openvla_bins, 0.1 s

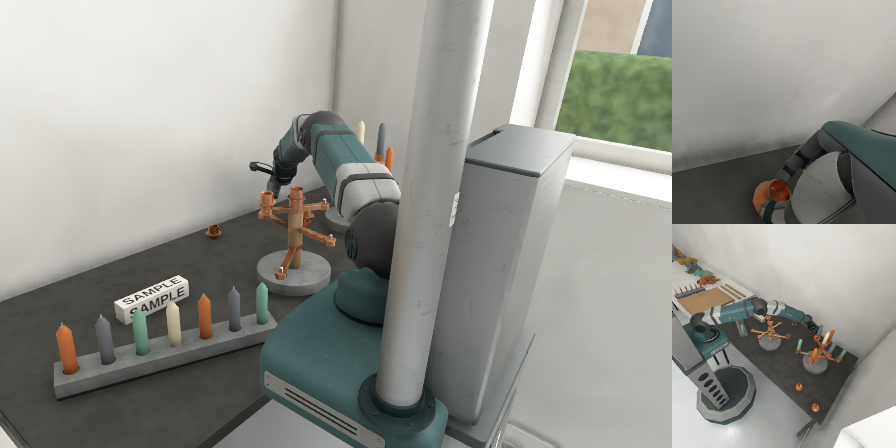R -212 -59 1455, -30 87 38, -1 -40 92, 12, tips 15 27 124, 16 64 125, 6 44 68. Base. Camera 1342, 7 -91 -40

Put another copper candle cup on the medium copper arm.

130 125 114 128 128 128 0 128 128 128 128 128 128 128 128 128 128 128 128
